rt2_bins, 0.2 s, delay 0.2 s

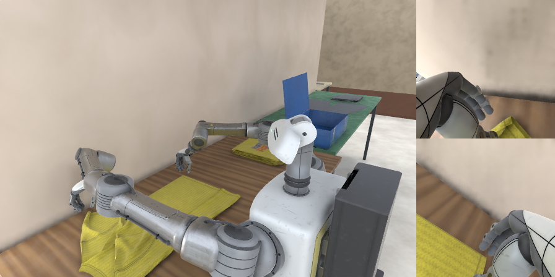R 759 -272 62, -1 0 -100, 100 0 -1, 38, tips 14 24 134, 25 77 135, 6 78 135, -11 78 131. L 863 215 67, -1 0 -100, -69 -72 1, 26, tips 15 -30 134, 25 -72 135, 7 -72 135, -11 -73 131. Base. Camera -167 623 741, 60 -71 -36, -77 -64 -2

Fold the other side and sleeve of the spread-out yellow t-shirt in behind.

0 129 128 126 128 128 128 162 128 128 128 128 128 128 128 128 128 128 128 128 130 128 125 128 128 129 190 128 128 128 128 128 128 128 128 128 128 128 128 128 128 128
